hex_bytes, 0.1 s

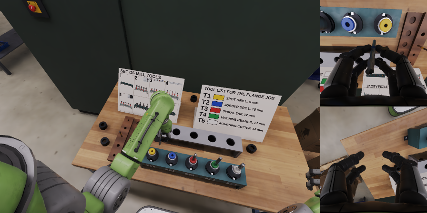R 598 646 122, -1 100 0, -88 0 48, 40, tips 19 -28 147, 18 28 147, -18 28 146, -18 -28 146. L 3 676 352, -1 100 1, -98 -1 21, 5, tips 19 10 147, 18 -12 147, -18 -7 146, -18 4 146. Base. Camera 886, 0 79 62, 100 0 0

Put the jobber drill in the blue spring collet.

800800800800800800AEC80080080080080080080080080080080080088D72A7C2800800800FFF800800800800800800800800800800800800800800800
